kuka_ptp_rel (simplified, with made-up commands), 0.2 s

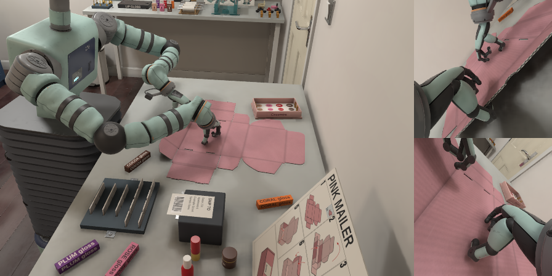R joints 69 31 -51 74 92 -69 -1, 588 -17 1, 0 0 -100, 41 91 0, 30, tips 16 10 91, 13 67 91, 5 37 62. L joints 62 46 -66 128 51 -108 117, 465 75 27, 17 -2 -98, -98 12 -17, 29, tips 13 -11 91, 13 -67 92, 5 -37 63. Torso joints 184. Base. Camera 771 -1044 726, -16 81 -56, 98 20 1

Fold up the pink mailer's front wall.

R: PTP_REL {A1 0.00, A2 -0.01, A3 0.00, A4 -0.05, A5 0.02, A6 0.01, A7 -0.05}
R: SET_thumb({thumb_x -1.1, thumb_y 0.5, thumb_z 0.0})
R: SET_index({index_x 0.2, index_y 0.9, index_z 0.7})
L: PTP_REL {A1 2.53, A2 0.31, A3 2.32, A4 -2.28, A5 3.25, A6 1.35, A7 -2.70}
L: GRIP(28.2)
